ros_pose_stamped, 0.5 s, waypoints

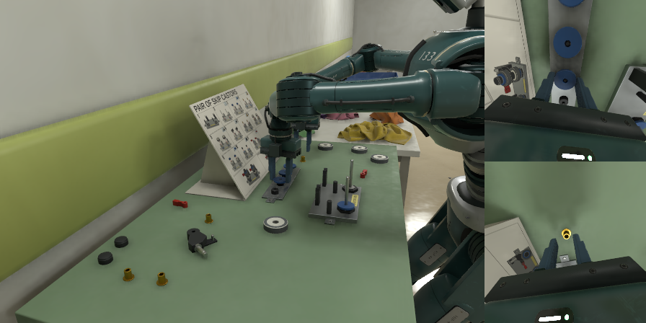R 451 -260 901, 0 -1 -100, -100 -1 0, 30. L 469 -20 881, 1 0 -100, -99 17 -1, 40. Base. Camera 213 946 1290, 34 -88 -34, -94 -35 -4
right_pose: {position: {x: 0.4506, y: -0.2595, z: 0.9009}, orientation: {x: 0.709, y: -0.705, z: 0.003, w: 0.003}}
right_gripper: {position: 0.0300}
left_pose: {position: {x: 0.4686, y: -0.0202, z: 0.8810}, orientation: {x: -0.646, y: 0.764, z: -0.002, w: 0.003}}
left_gripper: {position: 0.0401}
base: {forward: 0.0000, left: 0.0000, turn_left: 0.000}

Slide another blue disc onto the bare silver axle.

left_pose: {position: {x: 0.4142, y: -0.0206, z: 0.9343}, orientation: {x: -0.646, y: 0.764, z: -0.002, w: 0.003}}
left_gripper: {position: 0.0010}
base: {forward: -0.0002, left: -0.0001, turn_left: 0.000}
